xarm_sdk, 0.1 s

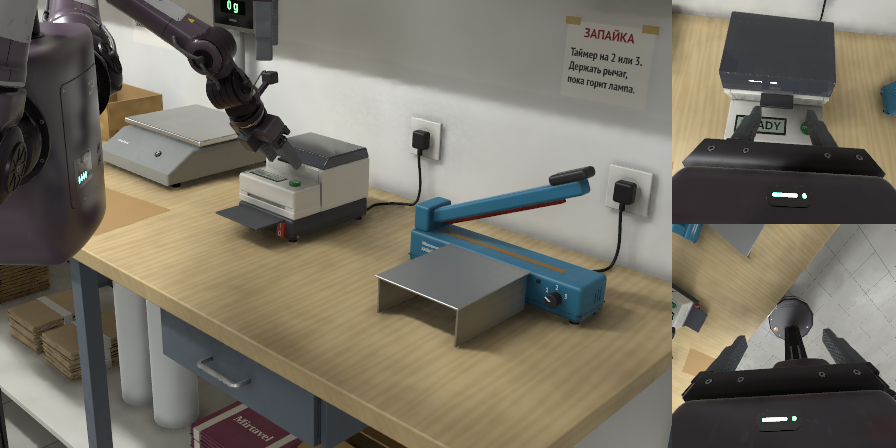R 371 52 1344, 0 0 -100, 0 -100 0, 110. L 363 559 1034, 45 45 -77, 71 -71 0, 64. Camera 454 -1092 1530, 1 93 -36, 100 0 2
right.set_servo_cartesian([371.3, 52.2, 1344.2, 179.9, 0.1, 0.0])
right.set_gripper_position(850)
left.set_servo_cartesian([363.4, 558.9, 1033.7, -179.9, -39.7, 44.9])
left.set_gripper_position(493)

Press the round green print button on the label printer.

right.set_servo_cartesian([371.9, 52.6, 1344.0, 179.8, 0.1, 0.0])
left.set_servo_cartesian([375.2, 539.6, 1032.0, -179.9, -33.4, 45.1])
left.set_gripper_position(184)
